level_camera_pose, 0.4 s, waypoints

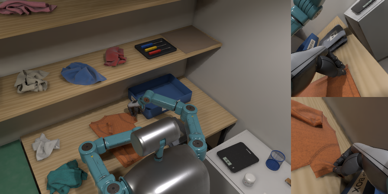R -37 1295 1322, 0 100 0, -90 0 44, 0, tips 15 35 125, 22 49 125, 4 50 126. L 89 1294 1029, 0 100 0, -71 0 -70, 0, tips 15 -36 126, 21 -50 126, 4 -50 126. Base. Camera 1311, 3 65 76, 100 -4 0
R491824581500600500410500544000t500500500i500500500m500500500 L522824507500600500429500430000t500500500i500500500m500500500 B500500500

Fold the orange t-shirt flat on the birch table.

R491825581500600500410500544001t505538481i497476487m501486492 L522824507500600499429500430000t505456480i497524488m501511493
